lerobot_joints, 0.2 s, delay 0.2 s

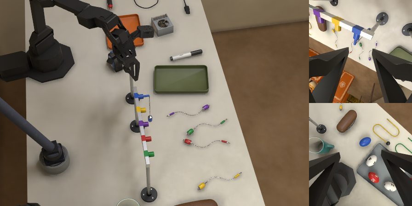R joints -31 -47 113 21 94 119, 234 -488 1116, 44 16 -88, 55 -82 13, 66. L joints 57 8 72 0 75 63, 320 65 1086, 23 -36 -90, -6 92 -38, 37. Camera 76 -961 2362, 17 57 -81, 95 -30 -1
{"right_j1.pos": -30.9, "right_j2.pos": -46.8, "right_j3.pos": 113.4, "right_j4.pos": 21.4, "right_j5.pos": 94.4, "right_j6.pos": 118.7, "right_grip.pos": 100, "left_j1.pos": 57.3, "left_j2.pos": 7.7, "left_j3.pos": 72.1, "left_j4.pos": -0.1, "left_j5.pos": 75.0, "left_j6.pos": 63.2, "left_grip.pos": 57}

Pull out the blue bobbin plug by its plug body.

{"right_j1.pos": -30.9, "right_j2.pos": -46.8, "right_j3.pos": 113.4, "right_j4.pos": 21.4, "right_j5.pos": 94.4, "right_j6.pos": 118.7, "right_grip.pos": 100, "left_j1.pos": 59.2, "left_j2.pos": 11.7, "left_j3.pos": 70.0, "left_j4.pos": -4.1, "left_j5.pos": 73.1, "left_j6.pos": 60.7, "left_grip.pos": 57}
